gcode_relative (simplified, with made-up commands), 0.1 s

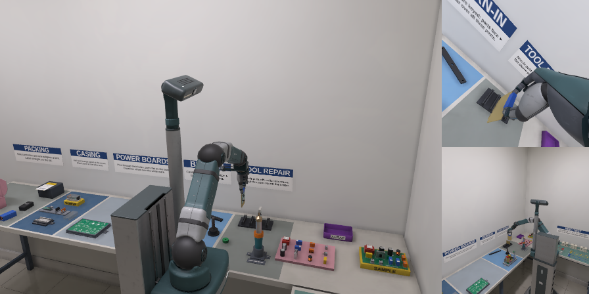R 61 672 245, 2 0 -100, -1 100 0, 21, tips 16 21 124, 16 71 125, 7 44 63. Base. Camera 488 -875 969, -32 90 -29, 95 32 -3

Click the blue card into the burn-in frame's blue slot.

G91 G1 X0.0 Y0.0 Z0.0 A0.0 B0.0 C0.0 S6.0
M100 (base) -23.9 0.0 -0.1
